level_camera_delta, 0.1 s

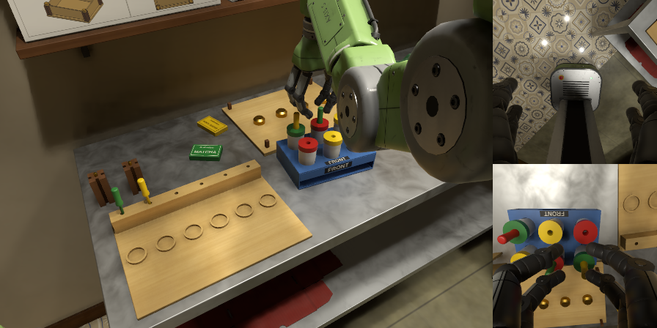R 121 374 638, 1 100 1, -94 1 -35, 25, tips 18 -20 147, 18 21 147, -18 20 147, -18 -20 147. L -200 336 69, 0 100 0, 39 0 92, 126, tips 18 74 147, 18 -74 147, -18 -74 147, -18 74 147. Base. Camera 554, -4 63 77, 100 6 0

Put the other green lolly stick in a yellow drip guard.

R447500481499498501499t500500500i500500500m500500500r500500500 L500500500500500500500 B500500500
